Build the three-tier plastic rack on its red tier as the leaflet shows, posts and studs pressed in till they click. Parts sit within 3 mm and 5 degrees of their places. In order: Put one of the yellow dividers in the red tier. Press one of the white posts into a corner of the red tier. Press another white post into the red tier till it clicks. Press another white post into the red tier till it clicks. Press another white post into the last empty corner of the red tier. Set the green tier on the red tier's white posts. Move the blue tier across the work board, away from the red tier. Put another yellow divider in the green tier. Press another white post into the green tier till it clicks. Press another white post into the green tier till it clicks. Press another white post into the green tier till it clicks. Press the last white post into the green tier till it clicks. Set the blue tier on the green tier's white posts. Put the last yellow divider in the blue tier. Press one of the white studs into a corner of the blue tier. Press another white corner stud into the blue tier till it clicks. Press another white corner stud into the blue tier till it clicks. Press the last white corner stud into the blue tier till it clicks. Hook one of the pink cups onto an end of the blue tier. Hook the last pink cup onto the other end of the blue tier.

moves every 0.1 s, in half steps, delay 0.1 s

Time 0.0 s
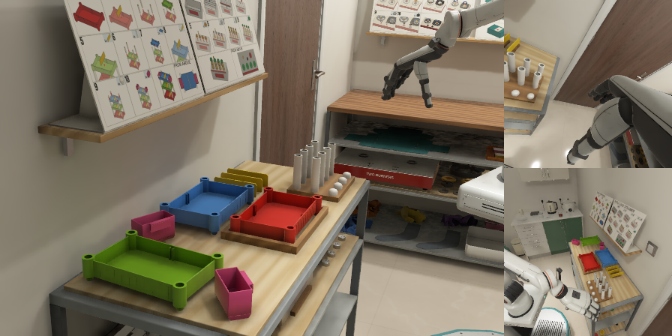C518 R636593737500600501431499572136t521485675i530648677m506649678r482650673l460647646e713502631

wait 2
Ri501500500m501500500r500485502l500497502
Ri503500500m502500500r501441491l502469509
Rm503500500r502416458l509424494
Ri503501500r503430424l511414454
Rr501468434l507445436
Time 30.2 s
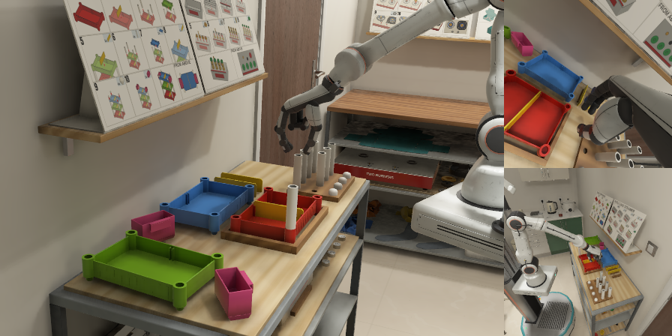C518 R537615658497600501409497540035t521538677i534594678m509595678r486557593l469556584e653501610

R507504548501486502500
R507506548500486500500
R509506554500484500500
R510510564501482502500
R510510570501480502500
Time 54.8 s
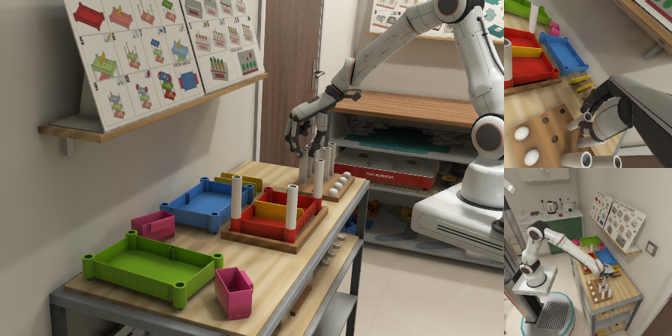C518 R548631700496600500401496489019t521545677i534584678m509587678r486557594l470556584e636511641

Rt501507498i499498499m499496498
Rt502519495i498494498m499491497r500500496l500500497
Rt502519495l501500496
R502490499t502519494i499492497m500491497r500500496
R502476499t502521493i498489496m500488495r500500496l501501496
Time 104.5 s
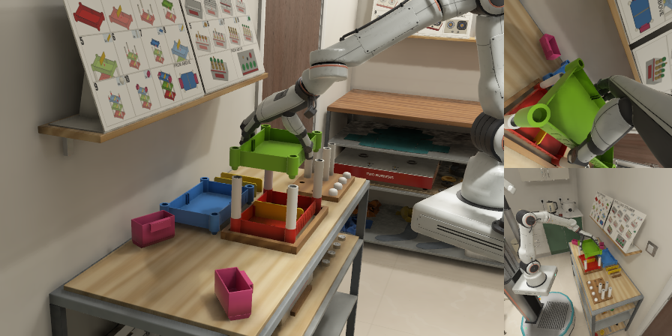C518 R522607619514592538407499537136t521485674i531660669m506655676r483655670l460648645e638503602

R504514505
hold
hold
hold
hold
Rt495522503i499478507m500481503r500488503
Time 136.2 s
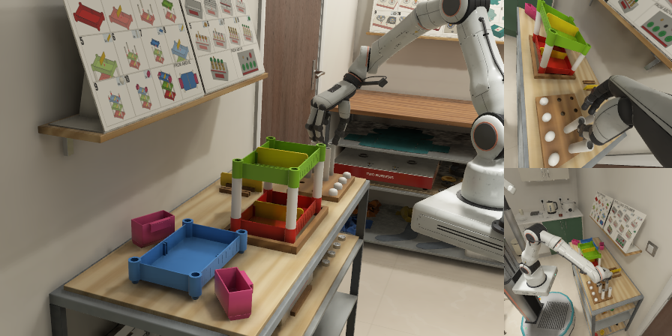C518 R567623708496600499407496462034t521539676i534594678m509594678r486557594l470555585e641512646

R502518499
R504530499
R504534499
R502528499
R502516499
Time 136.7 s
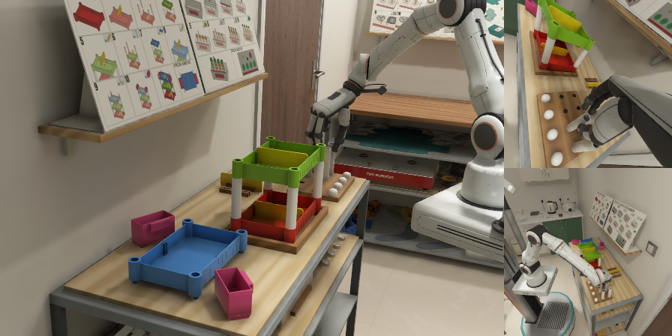C518 R567630708497600499407496462034t521539676i534594678m509594678r486557594l470555585e640514648

R501508497
hold
hold
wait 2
Rt500504500i500495500m500496500
hold
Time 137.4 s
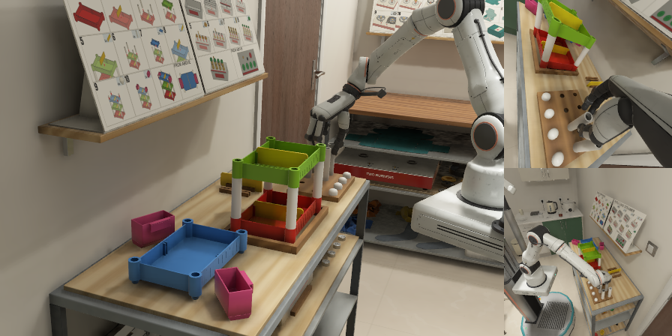C518 R567632708496600499407496462034t521539676i534594678m509594678r486557594l470555585e639514649

Rt500504500i500495500m500496500
Rt500504500i500495500m500496500
Ri500495500m500496500
Rt500503500i500494500m500496500
Rt500504500i500494500m500495500
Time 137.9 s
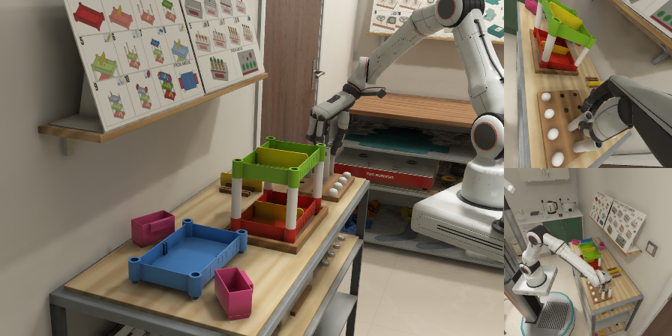C518 R567632708496600499407496462020t522545676i534586678m509587678r486557594l470555585e639514649

Rt500499500i500494500m500501500
Rt500506499i499497499m500498499r500500499l500500499
Rt502520493i498492496m499492496r500501496l500501497
Rt503527491i497490495m499488495r500500496l501500496
Ri498489496r500500496l501501496
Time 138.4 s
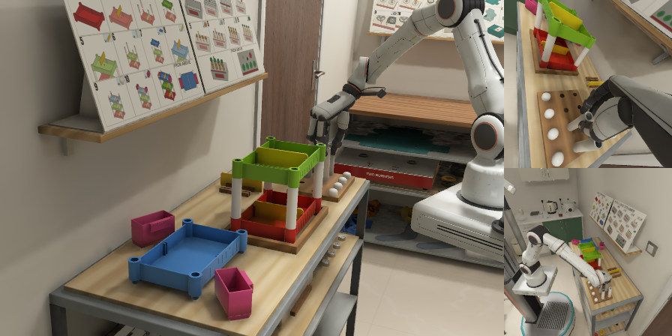C518 R567632708496600499407496462015t521547676i534582678m509586677r486557591l470556583e639514649

R504490499i498487496m500488495r500500496l501501496
R504478499t502524492r500500496
R500468494m500487495r500501496l500501497
R494464483t503525491i497488495r500501496l500501497
R488454464t503526491m499486494r499501496l500501497
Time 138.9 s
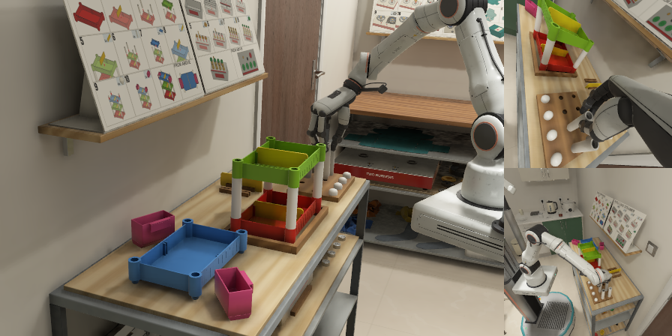C518 R567627707496600499407496463014t522548676i535581678m509586677r486558585l470557577e640513647

R482442443t503527491i496487495r499501496l500501497
R477436430t503529490m499485494l500501497
R475432422t504532487i496485494m499484492r500502498
R474432420t504533487i497483493m500483492r500502498
R475434422
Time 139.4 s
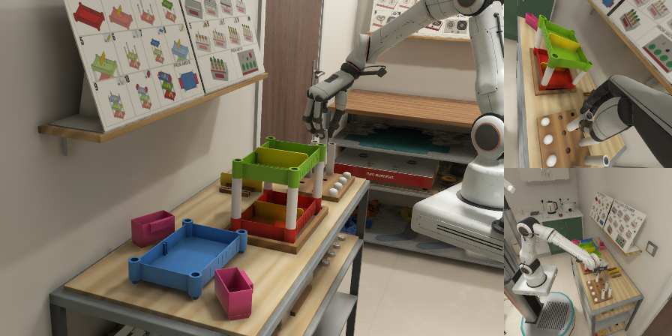C518 R561611690496600500407496463013t522549676i533581678m508585677r486559581l469559573e645506632

R475432422r499502499
R474430420
R475430422
R475430422
R475428424
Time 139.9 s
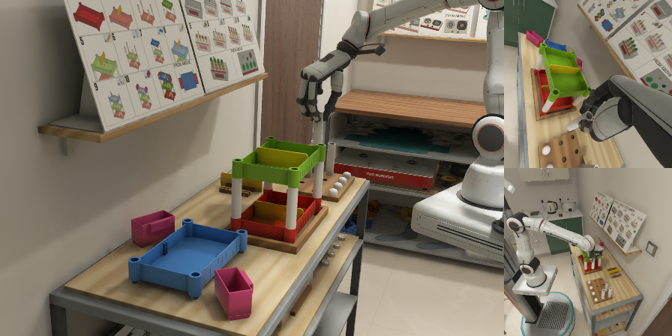C518 R553592669496600500407497463013t522548676i535581677m509585677r485561580l469559573e652501616

R476426426
R477432423
R477440415
R477456409
R475472403
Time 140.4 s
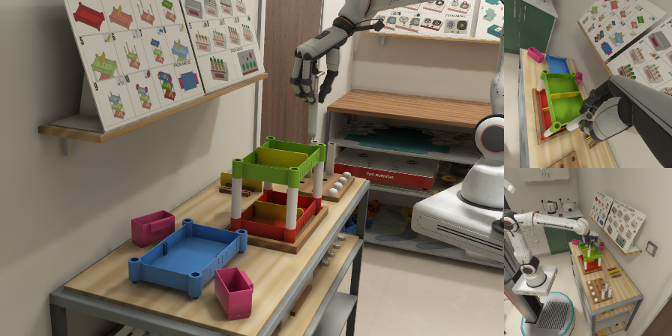C518 R546575646496600499407496463013t522548676i535581677m509585677r485561580l469559573e661500607

R474484401498500501500
R475492397
R475496397
R475498397
R476500399
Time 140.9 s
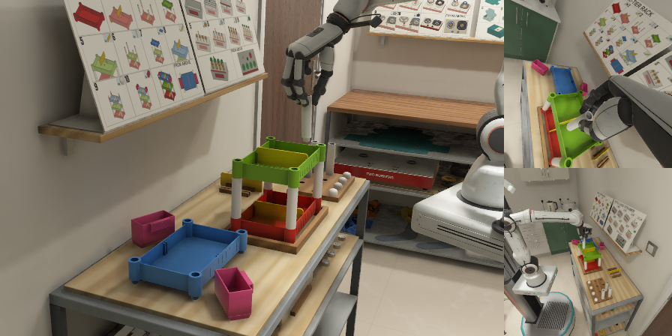C518 R538572618497600499407497463013t522548676i535581677m509585677r485561580l469559573e666500605

R476504399
R477508402
R479508410499500503500
R482510426
R486512444
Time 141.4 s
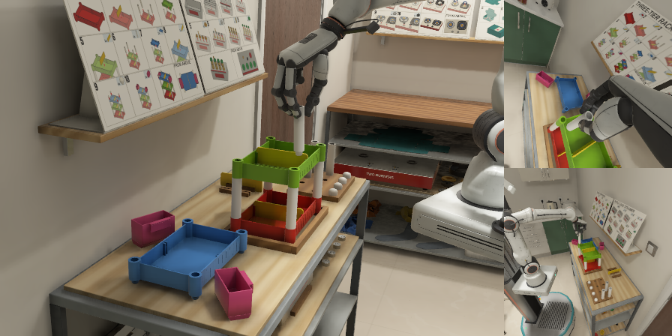C518 R531573592497600500407497463013t522548676i535581677m509585677r485561580l469559573e665500606

R493516466
R498518488
R500516500
hold
hold
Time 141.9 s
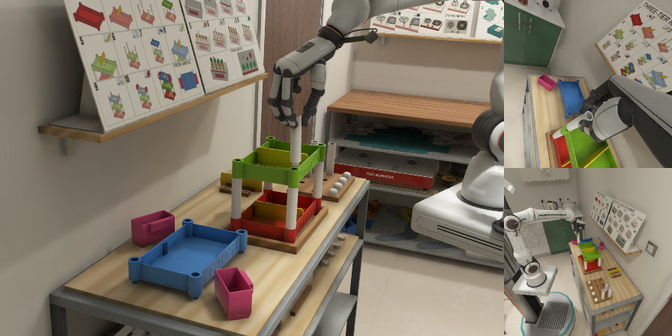C518 R529577585496600499407496463013t522548676i535581677m509585677r485561580l469559573e662500606

hold
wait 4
R503500503
hold
hold
hold
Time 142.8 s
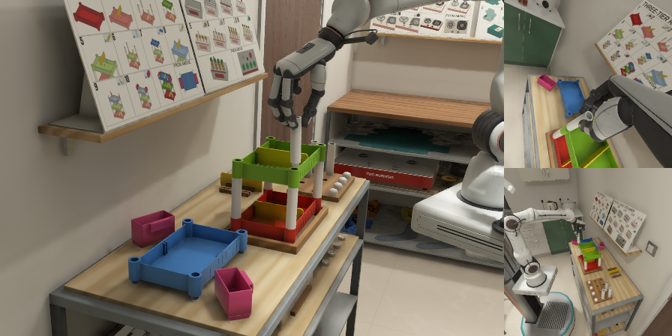C518 R529578586496600499407496463013t522548676i535581677m509585677r485561580l469559573e662500606

R505500503502500506500
R509504501503500510500
R509506501
R504506501501500502500
R503508501
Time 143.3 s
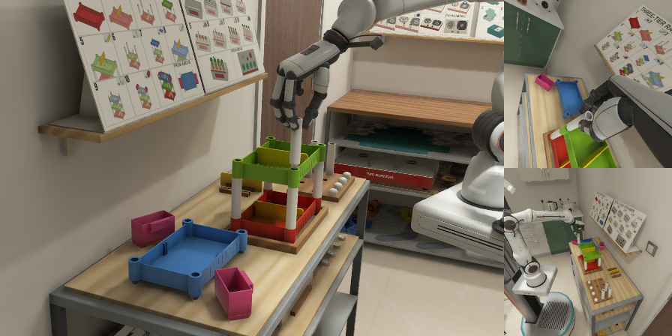C518 R529579586492600500407492463013t522548676i535581677m509585677r485561580l469559573e665500606

R503512501
R503514501
R503518501
R503518501
R503520503
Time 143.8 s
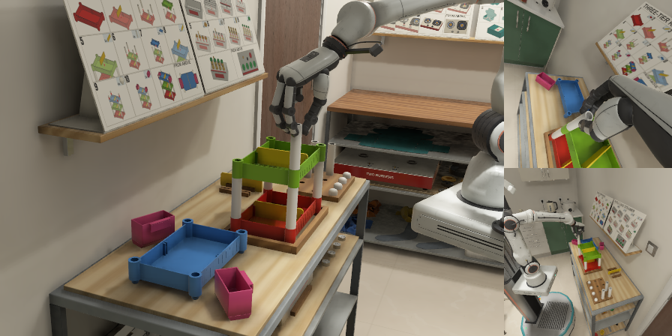C518 R529582586491600500408492463013t522548676i535581677m509585677r485561580l469559573e665500606

R503526503
R503528503
R503528503
R503526503501500497500
R503516503
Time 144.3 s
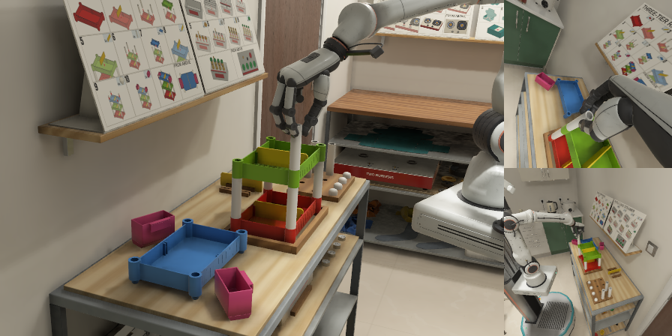C518 R529583586490600500408491463013t522549676i535580677m509585677r485561580l469559573e665500606

R501506504
R501504504
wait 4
R501504504t501517495i498492498m499492497
R501502504t499500500i500499500m500499500
Rt500499500i500501500m500501500
R503500503t500499500i500501500m500501500
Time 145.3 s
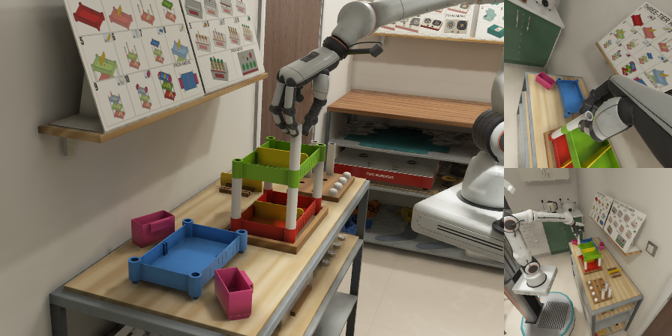C518 R529582586491600500408492463015t522547676i535581678m509586678r485561580l469559573e665500606

R503488503t500499500i500502500m500502500
R501474504t500498500i500503500m500502500
R502458514t500492500i500512500m500509500r500497504l500499502
R506454532500502500500t500492500i500513499m500507500r501496505l501497508
R510468562500504500500t500495500i498510499m500504500r500498510l500499506
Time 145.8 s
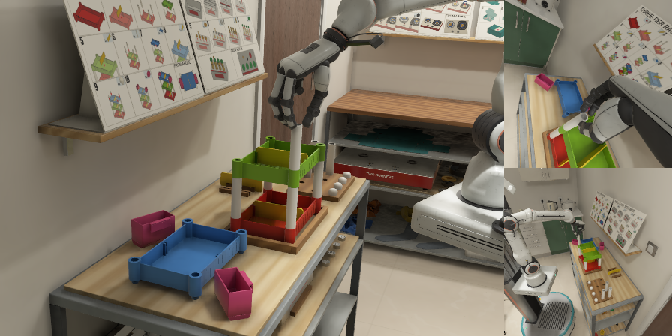C518 R530576588491600501407492463029t522541676i536590678m509593678r485559582l469558574e666500606

R513490586499506498500i498502500r500499508l501499503
R516508600499508496500l500500502
R515520606499508498500r500500503l501500502
R515530606499506498500t499500500i500499500r500500503l501500502
R519536603501506496500l501500502
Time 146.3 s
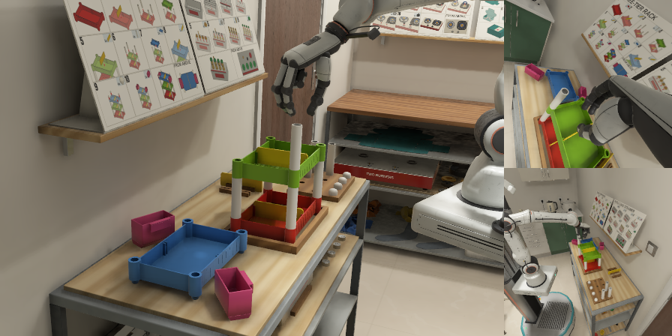C518 R534576612492600500405492469035t522538676i534595678m509595678r486557592l469557581e668500605

R520540601501508496500l500500502
R519542599l500500502
R520544601502506499500
R521544603502506499500l501499501
R522542600501506497500l501499501
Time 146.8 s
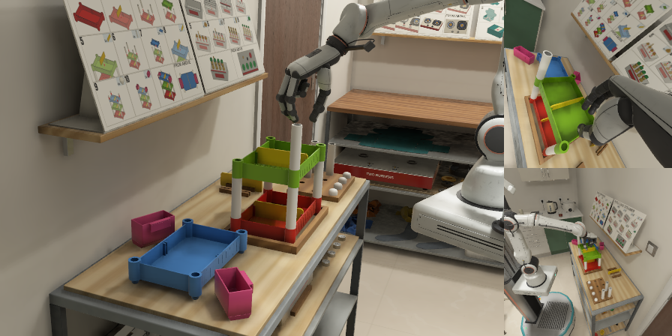C518 R539588640494600499404494474035t521538676i534595678m509595678r486557594l469556583e662500606

R520540601501506497500
R520540601502506499500
R519540599502506499500
R519540599502506499500
R520542601502506499500
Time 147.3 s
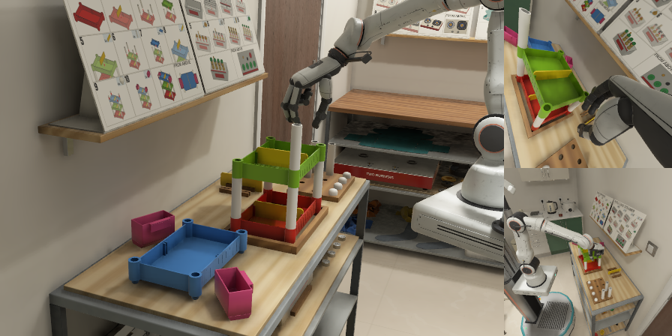C518 R544599668495600499402495479035t521538676i534595678m509595678r486557594l470556584e652501615

R519540599502506499500
R519540597501506497500
R519542599502506499500
R519542597502506499500
R519540591504506499500
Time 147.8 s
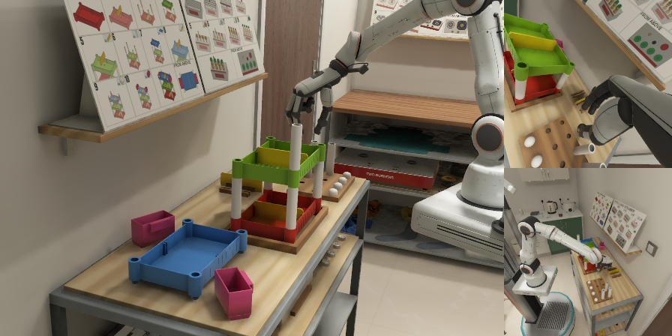C518 R550611695495600498401495484035t521538676i534595678m509595678r486557594l470556584e643506630

R516538583504506499500
R513532565
R508526546503502501500
R505522523503502501500
R502520508
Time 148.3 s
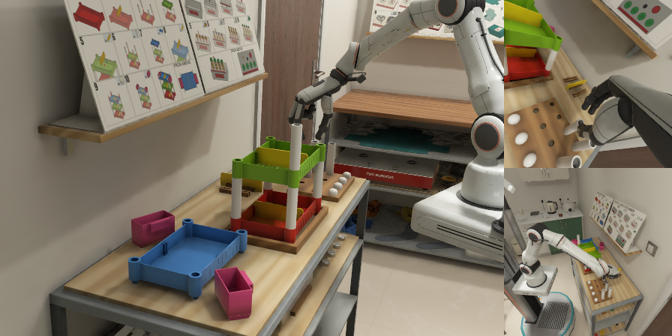C518 R553620714496600499401496488035t521538676i534595678m509595678r486557594l470556584e638512644

R500510500
hold
hold
hold
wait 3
R503498495
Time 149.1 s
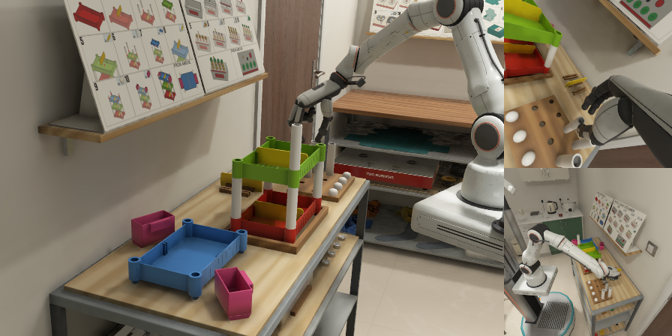C518 R553623714496600500401496488035t521538676i534595678m509595678r486557594l470556584e637513646

hold
hold
hold
R502508499
R504518499
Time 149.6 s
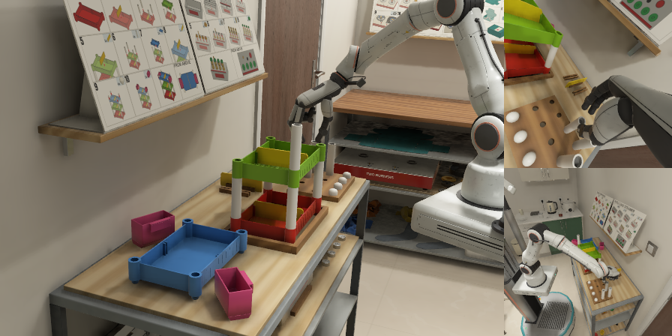C518 R553623714496600500401496488035t521538676i534595678m509595678r486557594l470556584e637513645

R504528499
R504534499
R503530497
R501518497502500499500
R501506497
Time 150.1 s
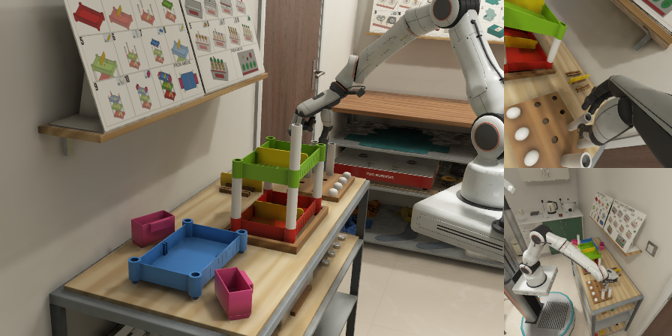C518 R554631714496600500401496488035t521538676i534595678m509595678r486557594l470556584e636515648

hold
hold
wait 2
Rt500504500i500496500m500495500
hold
Ri500496500m500495500
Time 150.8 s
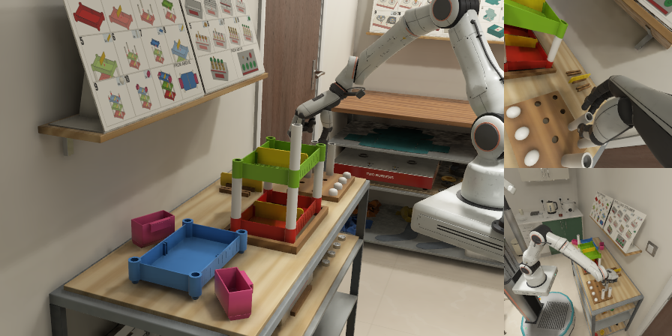C518 R554631713496600500401496488031t521540676i534593678m509592678r486557594l470556584e636515648

Rt500503500i500496500m500495500
Rt500503500i500496500m500495500
Rt500503500i500496500m500495500
Rt500499500i500496500m500499500
Ri500496500m500501500
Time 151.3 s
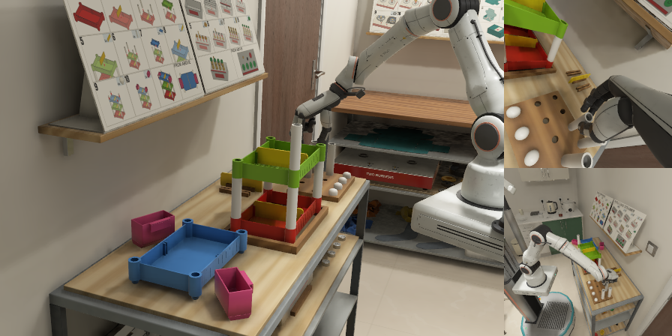C518 R554631713496600500401496488021t521544677i534587678m509586678r486557594l470556584e636515648

Ri500495500
Ri500495500
Ri500495500
Ri500495500
Ri500495500
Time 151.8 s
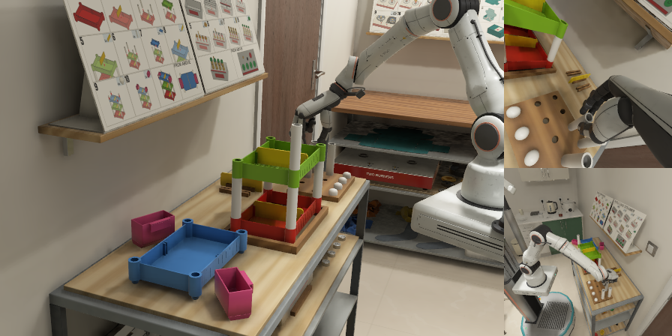C518 R554631713496600500401496488019t521542676i534580678m509587678r486557594l470556584e636515648

Ri500495500
Rt501506499i499497499m500496499
Rt502518496i498493497m499491497r500500496l500501497
Ri498494497m499491497l501501496
Rt501518495i498493497m499490496r500500496
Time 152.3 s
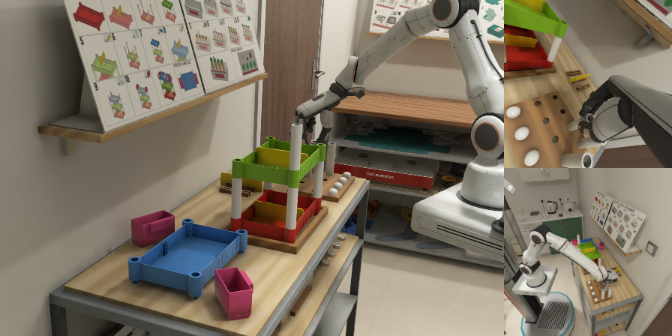C518 R554631713496600500401496488012t522546676i533574677m509586678r486557592l470556582e636515648

R502490499t501520493i498492496m500487494r500500496l501501497
R502478499t501522493m500486494r500500496l501501497
R498468494t501523492i498491496m500485493r500501496l500501497
R495462485t501524492i498491497m499484493r500501496l500501497
R487456466r500501496l500501497
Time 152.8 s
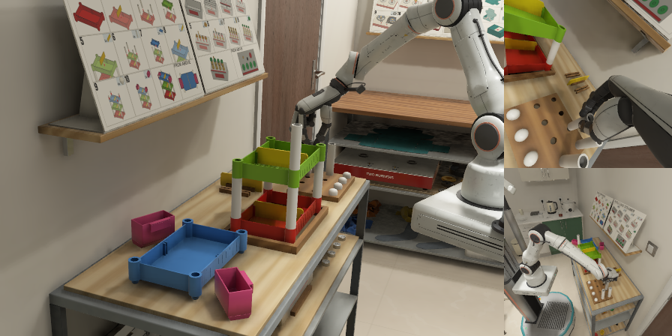C518 R553626713496600501401496488010t522548676i533572676m509586678r486558586l470558577e637514646

R478444446t501525491i498491497r500501496l500501497
R469434430t502529489i498490496m500482492r500501497l500501497
R468432426499500498500t502532488i497489495m500480491r499501497
R467430423r499502498
R469432424t502533487i497489495m498478490
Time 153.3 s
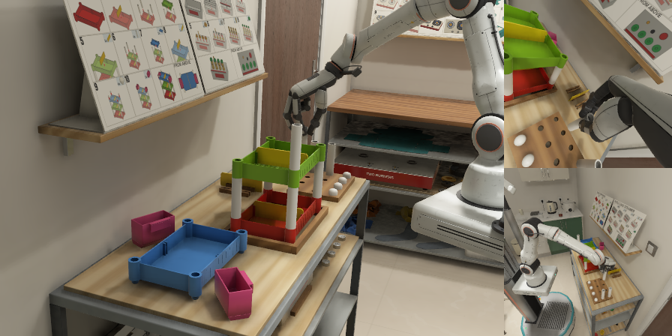C518 R546610697497600501401497488009t521548676i533571676m509586678r486559580l469559573e640507634

R469432424r500502499
R467430424
R467432424t503531488i498494498m500476489
R467430424
R470428426t502530488m500475487
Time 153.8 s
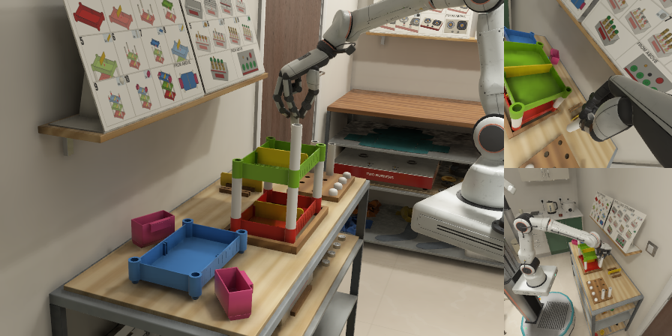C518 R536592676497600501401497488005t522551675i532566675m508588679r486561580l469559572e646503621

R471428430
R468430426
R465438423
R460452414
R455470412t501530488i499497498m500474486
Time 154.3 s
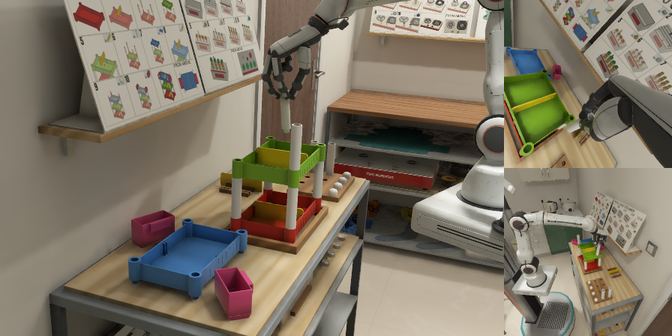C518 R526574655497600501401497488005t521551675i532566675m507588679r486561580l469559572e649501614

R452484410
R449492407
R450494409
R452498408t501529488i499498499m499473486
R452500408
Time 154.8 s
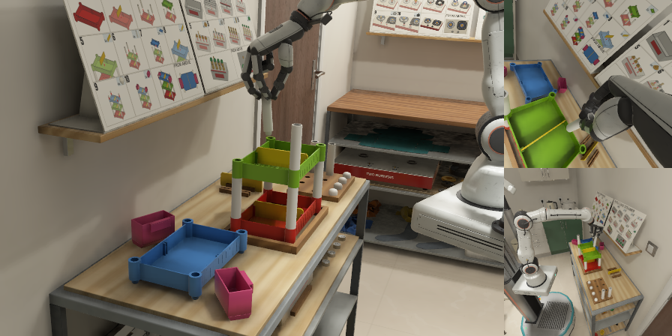C518 R511571630497600500401498488005t521551675i532567675m508588679r486561580l469559572e645502611

R450502409
R451504413
R455506418
R463508432
R473512450t500529489i500498500m500472485
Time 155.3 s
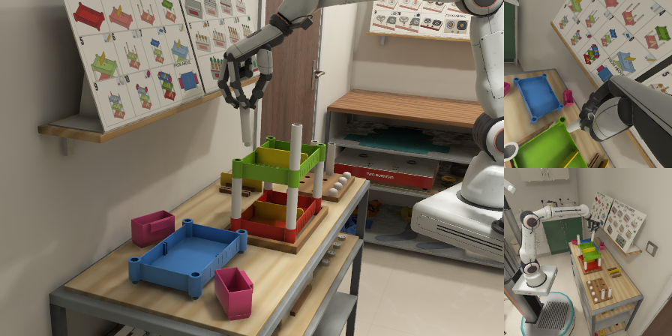C518 R497573606497600500401497488005t521551675i532567675m507588679r486561580l469559572e635504608

R487514473
R496516489
R502514499i499500500m498473486
hold
Ri500501500m498472485
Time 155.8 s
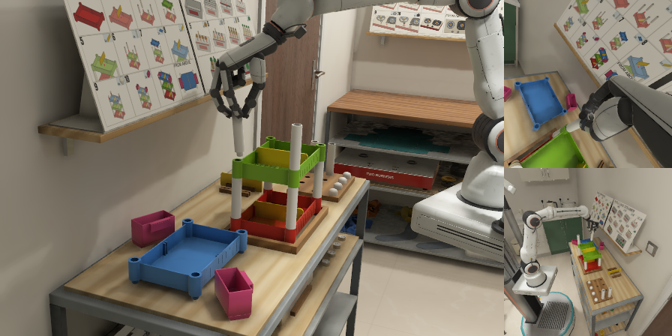C518 R494577600497600500401497488005t521551675i532566675m509588679r486561580l469559572e631505607

hold
hold
Ri500502501m495472486
Rt503529489i501503502m495471485
Rm496468483
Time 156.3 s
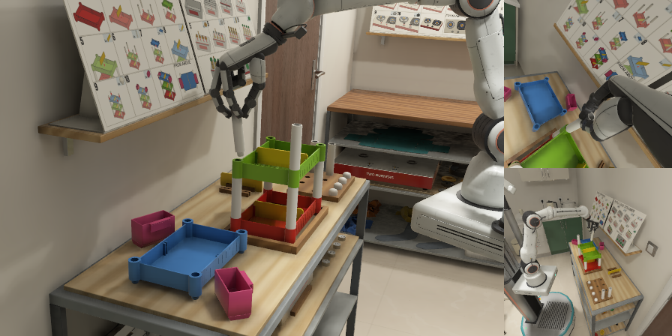C518 R494577600496600500401496488005t519552675i532567675m509590680r486561580l469559572e632505607

Rt502525491m499470484
Rt500518494i501505502m497474487r499501499l500500499
Rm498473486
R503498501
R503498503i501505501l501500500
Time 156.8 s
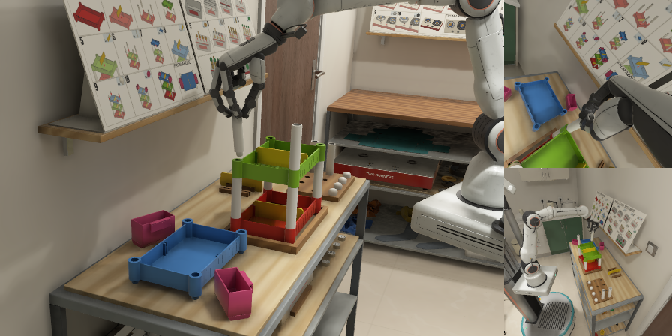C518 R494577600496600500401496488006t520550676i532567676m510589679r485561579l468560572e632505607

hold
R504498501t501521493
hold
Rt501522492m496472486
R505500496503500503500t501523491m496472485
R506500494504500507500i501504502m497471485
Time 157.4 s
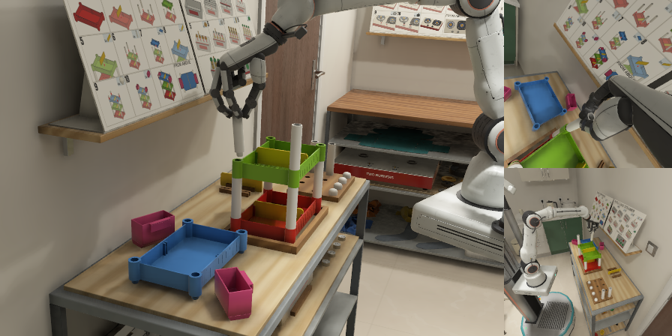C518 R494577601496600500401496488006t521551676i532568675m511589679r485561579l469560572e632505607

R510500493507500510500
R512502492507500510500
R510502491505500509500t500524491m496472486
R506502494504500507500t501526490m495472485
R506502498m496471484
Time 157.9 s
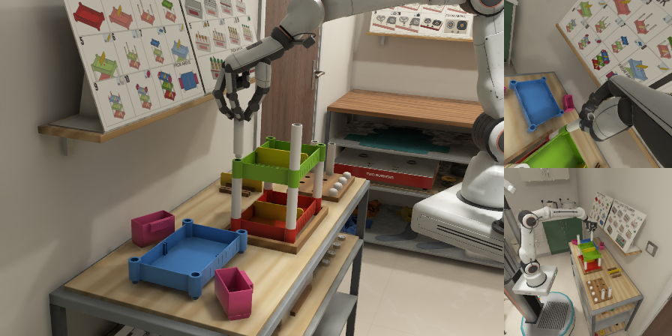C518 R495578599489599505401489488006t521550675i533568676m512588679r485561579l469560572e637504606

R504506501t501526490i500502501m498470484
R503506501t499526490m497472485
R503510501t502528490i497491496m492475488
R503514501t503527490i497488494m495476489
R503520501t501528490i497489495
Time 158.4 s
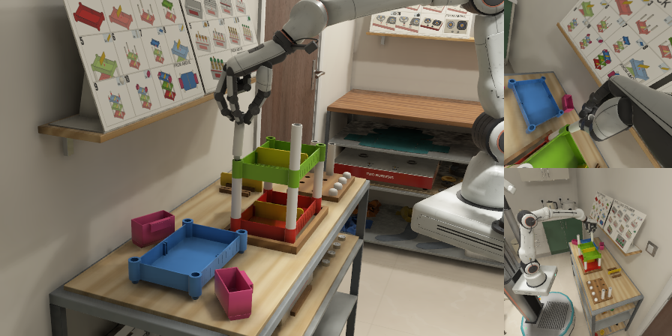C518 R495579599487599506401488488004t524551675i532569676m507585677r485561579l469560572e638503606

R503528501500500500500t498528489m499477489
R504534501
R503530501t501528488i498489495m500491498
R503510501t503527488i497487494
R504504501t498496503i502504502m501513509r501496515l501496513
